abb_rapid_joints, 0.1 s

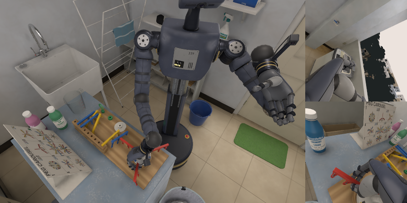R joints 31 -1 -25 78 -20 -103 107, 598 -147 133, 22 17 -96, 11 -98 -15, 6, tips 14 36 124, 24 57 125, 6 58 125, -10 43 56, -22 42 50. L joints 57 41 -12 139 28 -103 145, 516 247 656, 85 -52 4, -50 -80 34, 96, tips 15 12 123, 21 -106 124, 4 -106 125, -13 -107 122, -28 -104 102. Torso joints 918. Base. Camera 877 -25 1003, -64 -12 -76, -21 98 2
T_ROB_R: MoveAbsJ [30.6,-1.4,-25.1,78.3,-20.0,-103.0,107.0], vmax, fine, tool0;
T_ROB_R: g_MoveTo 6.4;
T_ROB_R: Set_thumb [14.3,36.0,124.5];
T_ROB_R: Set_index [23.7,57.2,125.5];
T_ROB_R: Set_middle [5.7,57.7,125.4];
T_ROB_R: Set_ring [-10.3,42.6,55.5];
T_ROB_R: Set_little [-22.1,42.0,50.4];
T_ROB_L: MoveAbsJ [57.1,41.4,-12.3,138.8,28.3,-102.9,144.9], vmax, fine, tool0;
T_ROB_L: g_MoveTo 96.0;
T_ROB_L: Set_thumb [15.0,12.0,123.1];
T_ROB_L: Set_index [21.1,-105.6,124.2];
T_ROB_L: Set_middle [4.0,-106.2,125.3];
T_ROB_L: Set_ring [-12.6,-106.9,121.5];
T_ROB_L: Set_little [-28.2,-104.4,102.2];
Set_torso [917.5];
Set_base [0.0,0.0,0.0];

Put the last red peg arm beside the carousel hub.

T_ROB_R: MoveAbsJ [31.2,-1.4,-25.6,77.1,-19.0,-102.3,107.3], vmax, fine, tool0;
T_ROB_R: g_MoveTo 0.0;
T_ROB_R: Set_thumb [16.8,59.0,115.5];
T_ROB_R: Set_index [22.0,45.6,120.7];
T_ROB_R: Set_middle [5.5,46.8,120.6];
T_ROB_R: Set_ring [-10.6,42.1,55.8];
T_ROB_R: Set_little [-21.7,42.0,50.3];
T_ROB_L: MoveAbsJ [56.9,41.4,-12.3,139.0,28.3,-102.9,145.0], vmax, fine, tool0;
Set_base [0.1,0.0,0.0];
